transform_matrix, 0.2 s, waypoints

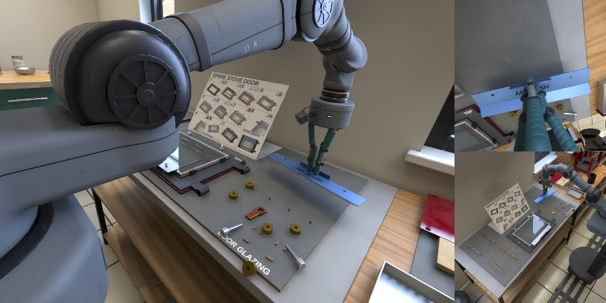R 715 -40 86, 1 0 -100, 33 -94 0, 8. Base. Camera 125 -231 385, 67 61 -43, 69 -72 7
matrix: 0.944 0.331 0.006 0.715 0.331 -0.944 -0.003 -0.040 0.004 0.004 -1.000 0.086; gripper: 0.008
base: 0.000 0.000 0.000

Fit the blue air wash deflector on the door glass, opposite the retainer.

matrix: 0.926 0.379 -0.005 0.695 0.379 -0.926 -0.005 0.001 -0.006 0.003 -1.000 0.096; gripper: 0.000
